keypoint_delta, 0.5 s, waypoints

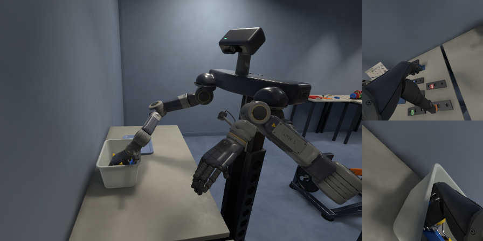R -279 615 826, -3 99 14, -98 0 -17, 50, tips 15 14 125, 21 77 126, 4 79 126, -12 74 122, -28 73 109. L 113 363 475, 0 100 0, 87 0 49, 96, tips 15 12 123, 21 -106 124, 4 -106 125, -13 -107 122, -28 -104 102. Base. Camera 685, 2 35 94, 100 -6 0

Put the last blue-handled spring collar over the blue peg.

R500500500521499504480500496t500487500i500514500m500514500r500515500l500517499 L500500500500500500500500500 B500500500
